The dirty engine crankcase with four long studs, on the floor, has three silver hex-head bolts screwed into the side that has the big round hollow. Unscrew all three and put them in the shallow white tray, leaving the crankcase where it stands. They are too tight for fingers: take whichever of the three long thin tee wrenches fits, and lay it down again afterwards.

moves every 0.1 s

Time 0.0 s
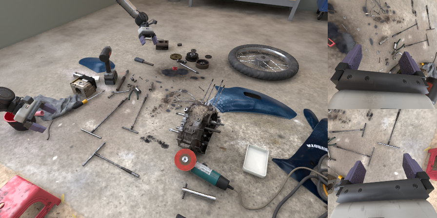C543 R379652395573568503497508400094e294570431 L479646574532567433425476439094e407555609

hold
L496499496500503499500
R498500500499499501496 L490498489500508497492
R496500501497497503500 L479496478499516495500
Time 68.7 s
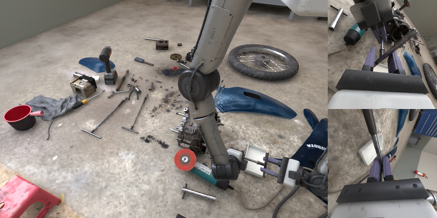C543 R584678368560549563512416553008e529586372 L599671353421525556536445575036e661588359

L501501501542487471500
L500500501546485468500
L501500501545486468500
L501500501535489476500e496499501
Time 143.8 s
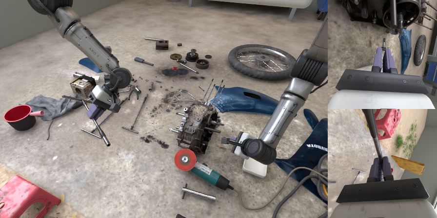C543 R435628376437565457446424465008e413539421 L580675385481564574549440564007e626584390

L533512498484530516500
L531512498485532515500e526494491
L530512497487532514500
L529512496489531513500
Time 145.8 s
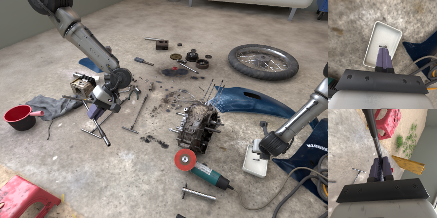C543 R435628376437565457446424465008e413539421 L613689381517588544596495472000e645579379

L487492500501488499510
L477488500502480498507
L469485499504473497509
L465485499506469496500
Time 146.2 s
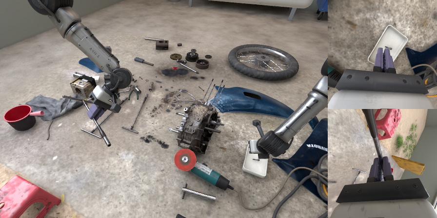C543 R435628376437565457446424465008e413539421 L604684381507586550600493499008e644579383

L463486498506468496504
L462489498508467495500
L460491496510465495505
L457494495512464494500
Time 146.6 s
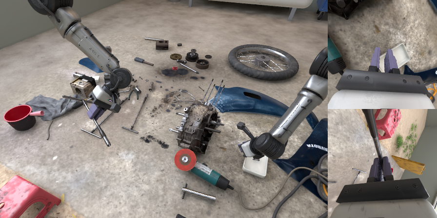C543 R435628376437565457446424465008e413539421 L588679380486580558588483545017e637581388

L456496494513464494503
L455500494515465494500
L456504495515468494500
L457507503512477495500
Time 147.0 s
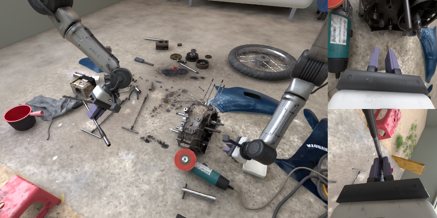C543 R435628376437565457446424465008e413539421 L572679378465571561558466574020e622584390

L460509511507486497500
L469508515503494499500
L479506513
L490503507500500500500
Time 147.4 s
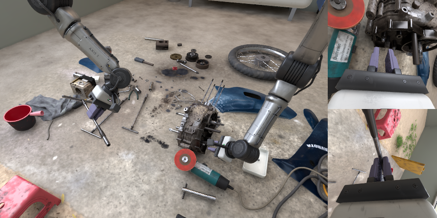C543 R435628376437565457446424465008e413539421 L556682383456567560543457579020e611586390

hold
L501500499
hold
L500501501
